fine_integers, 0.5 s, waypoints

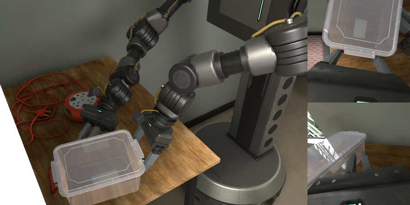R 786 55 61, 84 49 -24, 50 -87 0, 16. L 670 185 63, 48 -13 -87, -26 -97 0, 90. Camera 956 700 719, -43 -65 -62, -84 55 0
78643,5458,6071,-21714,-5833,-17017,1637,66978,18512,6261,29447,-3855,7910,9046

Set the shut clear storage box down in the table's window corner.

78403,5341,6135,-21714,-5835,-17015,1644,66830,18518,6319,29481,-3861,7850,10846
